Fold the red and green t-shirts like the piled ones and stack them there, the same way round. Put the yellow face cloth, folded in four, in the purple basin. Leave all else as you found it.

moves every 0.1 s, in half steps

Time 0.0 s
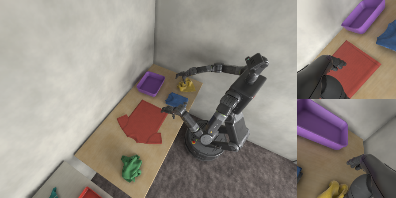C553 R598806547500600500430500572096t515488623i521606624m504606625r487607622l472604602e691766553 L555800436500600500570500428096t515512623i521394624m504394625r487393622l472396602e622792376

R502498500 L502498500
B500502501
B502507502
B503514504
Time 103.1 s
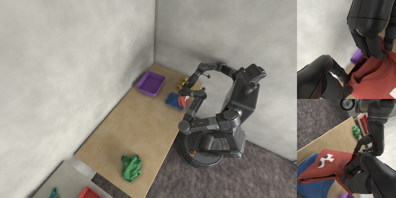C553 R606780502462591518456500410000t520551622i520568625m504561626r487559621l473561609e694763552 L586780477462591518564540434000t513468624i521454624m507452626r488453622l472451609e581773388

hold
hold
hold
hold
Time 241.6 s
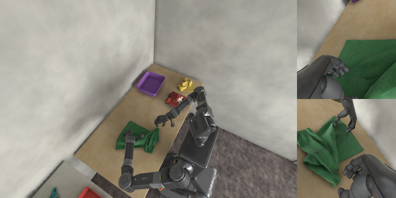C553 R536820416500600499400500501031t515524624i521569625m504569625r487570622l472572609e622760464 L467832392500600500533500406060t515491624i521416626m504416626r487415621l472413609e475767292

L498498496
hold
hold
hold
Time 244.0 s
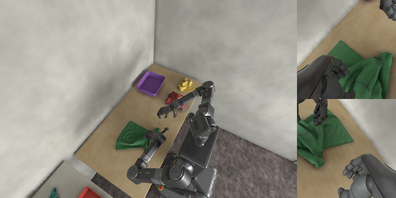C553 R543817437500600500400500501031t515524624i521569625m504569625r487570622l472572609e636744464 L515822388500600500571500429038t515479624i521427625m504426625r487426622l472424609e485781306

R500498506 L534536496500490500500
L520542496500494500500e518520506
L508530498
R498498498
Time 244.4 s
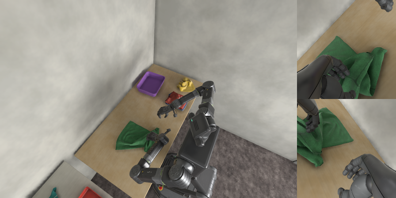C553 R543817438499600500400499501031t515524624i521569625m504569625r487570622l472572609e637744464 L519829388500600500573500432038t515479624i521427625m504426625r487426622l472424609e489786307

hold
L498498498
L500500498
L504506496500498500500
L508512496
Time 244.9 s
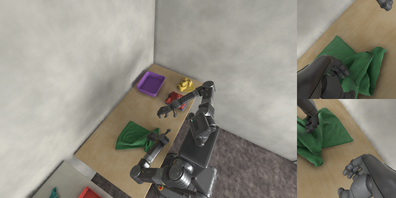C553 R543817438499600500400499501031t515524624i521569625m504569625r487570622l472572609e637744464 L520830388500600500574500433038t515479624i521427625m504426625r487426622l472424609e490786307

L506516496
L502518496
L500518498
L500516498
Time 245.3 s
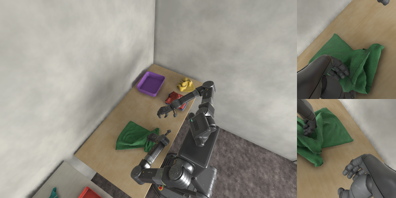C553 R543817438499600500400499501031t515524624i521569625m504569625r487570622l472572609e637744464 L520834387500600500574500433038t515479624i521427625m504426625r487426622l472424609e491788306

L500510498
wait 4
Lt500497500i500502500m500502500r500503500l500503500
Lt500495500i500504500m500505500r500505500l500506500
Li500504500r500505500
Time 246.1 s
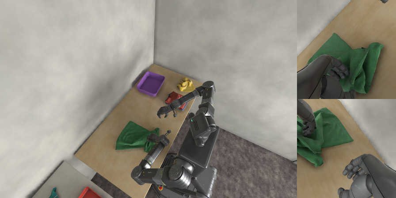C553 R543817438499600500400499501031t515524624i521569625m504569625r487570622l472572609e637744464 L520835387500600500574500433034t515477624i521429625m504428625r487428622l472427609e492789306

Lt500496500i500504500m500505500r500505500l501505500
Lt500496500i500504500m500505500r500505500l501505500
Li500504500m500505500r500505500l500505500
Lt500496500i500504500m500505500r500505500l500505500
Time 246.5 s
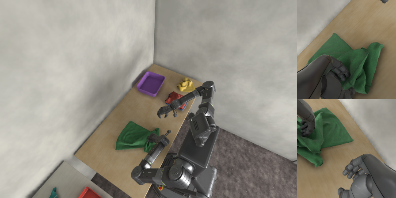C553 R543817438499600500400499501031t515524624i521569625m504569625r487570622l472572609e637744464 L520835387500600500574500433024t515472624i521433625m504435625r487434622l473433609e492789306

Lt500496500i500504500m500505500r500505500l500505500
Lt500496500i500505500m500505500r500505500l500505500
Lt500496500i500505500m500505500r500505500l500505500
Lt500496500i500505500m500505500r500505500l500505500
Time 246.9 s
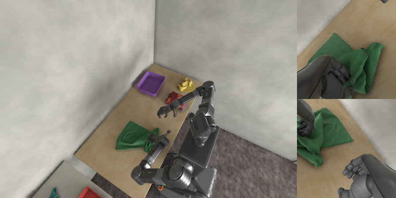C553 R543817438499600500400499501031t515524624i521569625m504569625r487570622l472572609e637744464 L520835387500600500574500433014t515468624i521438625m504441625r487440622l472439609e492789306

Lt500496500i500505500m500505500r500505500l500505500
Lt500496500i500505500m500505500r500505500l500505500
Lt500495500i500506500m500505500r500505500l500505500
Lt500495500i500506500m500505500r500505500l500505500
